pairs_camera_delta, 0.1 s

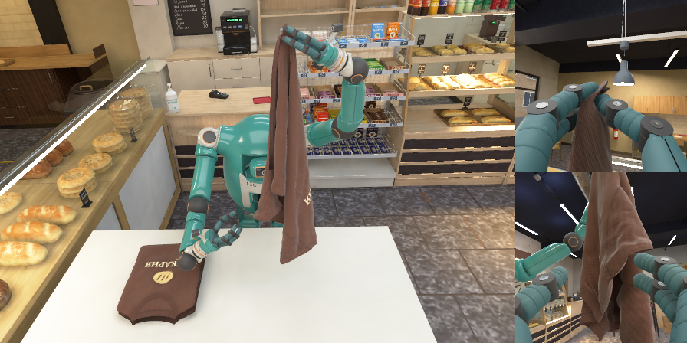R -81 174 1176, 74 -63 -22, 20 52 -83, 66, tips 0 -42 146, 12 40 146, -12 40 146. L 75 -344 859, -86 -25 -45, -28 -51 82, 0, tips 0 2 145, 12 -10 150, -12 -13 143. Base. Camera 1910, -5 -84 -54

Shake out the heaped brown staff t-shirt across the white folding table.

R: position x=+38 y=-3 z=+2 rotation rx=+0.7 ry=+1.2 rz=-3.9 grip=-9 thumb thumb_x=+0 thumb_y=+5 thumb_z=+0 index index_x=+0 index_y=-5 index_z=+0 middle middle_x=+0 middle_y=-5 middle_z=+0 | L: position x=+1 y=+0 z=+0 thumb thumb_x=+0 thumb_y=-25 thumb_z=-17 index index_x=+0 index_y=+31 index_z=-16 middle middle_x=+0 middle_y=+8 middle_z=-3
